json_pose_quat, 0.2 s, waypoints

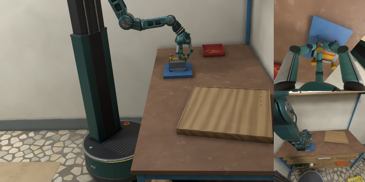R 451 248 113, 0 0 -100, -93 -37 0, 23, tips 0 -19 152, 18 10 152, -17 10 153. Base. Camera 1497 -1322 774, -62 66 -42, 76 65 -10
{"arm": {"position": [0.451, 0.248, 0.113], "rotation": [0.001, -0.828, 0.561, 0.000], "gripper": 0.023, "thumb": [0.000, -0.019, 0.152], "index": [0.018, 0.010, 0.152], "middle": [-0.017, 0.010, 0.153]}, "base": [0.000, 0.000, 0.000]}

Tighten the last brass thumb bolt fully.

{"arm": {"gripper": 0.016, "thumb": [0.000, -0.015, 0.152], "index": [0.014, 0.008, 0.152], "middle": [-0.013, 0.007, 0.153]}}
